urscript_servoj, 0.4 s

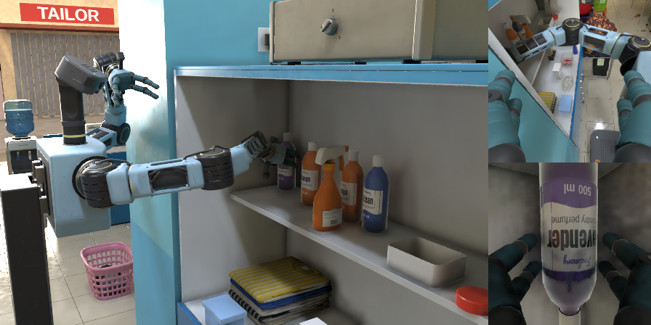R joints 98 30 -93 74 -117 30 126, 741 -62 107, 82 42 -38, -46 89 0, 68, tips 18 -42 131, 19 43 131, -19 42 131, -19 -43 131. L joints 94 44 -19 122 -58 84 -78, 260 69 343, 18 -88 -44, -98 -13 -14, 112, tips 19 66 131, 19 -66 131, -19 -66 131, -19 66 131. Torso joints 935. Camera -166 -1337 426, 49 85 -21, 86 -50 0
servoj([1.7110, 0.5224, -1.6305, 1.2989, -2.0385, 0.5239, 2.2051]) # right
rq_move(99) # right
set_thumb([0.018, -0.042, 0.131]) # right
set_index([0.019, 0.043, 0.131]) # right
set_middle([-0.019, 0.042, 0.131]) # right
set_ring([-0.019, -0.043, 0.131]) # right
servoj([1.6432, 0.7658, -0.3277, 2.1251, -1.0085, 1.4656, -1.3699]) # left
rq_move(0) # left
set_thumb([0.019, 0.066, 0.131]) # left
set_index([0.019, -0.066, 0.131]) # left
set_middle([-0.019, -0.066, 0.131]) # left
set_ring([-0.019, 0.066, 0.131]) # left
set_torso([0.935])

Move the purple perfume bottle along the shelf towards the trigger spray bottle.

servoj([1.7040, 0.4900, -1.6315, 1.2485, -2.0363, 0.5029, 2.1927]) # right
rq_move(132) # right
set_thumb([0.018, -0.036, 0.131]) # right
set_index([0.019, 0.035, 0.131]) # right
set_middle([-0.019, 0.036, 0.131]) # right
set_ring([-0.019, -0.036, 0.131]) # right
servoj([1.6420, 0.7659, -0.3268, 2.1246, -1.0079, 1.4656, -1.3709]) # left
